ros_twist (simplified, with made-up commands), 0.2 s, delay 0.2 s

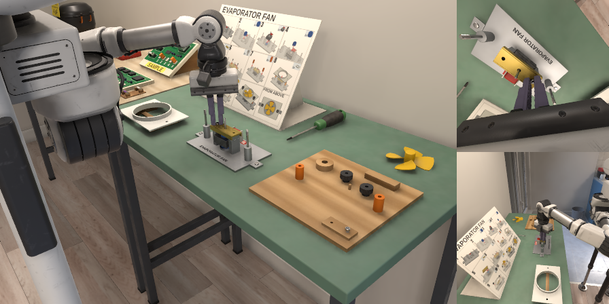R 584 144 64, 0 0 -100, -84 54 0, 7. Base. Camera 96 -648 483, 48 73 -48, 82 -57 -6

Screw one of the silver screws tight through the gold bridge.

twist: {linear: {x: 0.000, y: 0.000, z: 0.000}, angular: {x: 0.00, y: 0.01, z: -2.08}}
gripper: {position: 0.022}
cmd_vel: {linear: {x: 0.000, y: 0.000}, angular: {z: 0.00}}
